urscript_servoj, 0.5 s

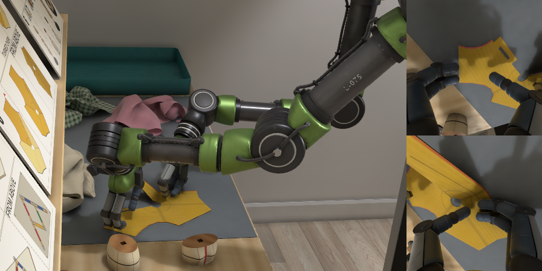R joints 0 -4 96 55 -66 99, 511 -103 7, 23 25 -94, -36 -88 -32, 9, tips 0 -15 130, 12 14 130, -12 9 129. L joints -12 31 55 43 -95 79, 600 29 22, -3 -7 -100, -40 -92 7, 48, tips 0 33 129, 12 -32 131, -12 -32 131. Torso joints 612. Base. Camera 507 1333 828, -5 -91 -41, -100 2 6
servoj([-0.0011, -0.0773, 1.6697, 0.9611, -1.1565, 1.7325]) # right
rq_move(237) # right
set_thumb([0.000, -0.015, 0.130]) # right
set_index([0.012, 0.014, 0.130]) # right
set_middle([-0.012, 0.009, 0.129]) # right
servoj([-0.2009, 0.5403, 0.9656, 0.7526, -1.6655, 1.3749]) # left
rq_move(158) # left
set_thumb([0.000, 0.033, 0.129]) # left
set_index([0.012, -0.032, 0.131]) # left
set_middle([-0.012, -0.032, 0.131]) # left
set_torso([0.612])
set_base([0.000, 0.000, 0.0000])

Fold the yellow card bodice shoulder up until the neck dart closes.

servoj([0.0145, -0.0758, 1.6577, 0.9719, -1.1630, 1.7071]) # right
rq_move(223) # right
set_index([0.012, 0.014, 0.131]) # right
set_middle([-0.012, 0.023, 0.134]) # right
servoj([-0.2009, 0.5407, 0.9567, 0.7519, -1.6575, 1.3687]) # left
set_base([0.000, 0.000, -0.0003])
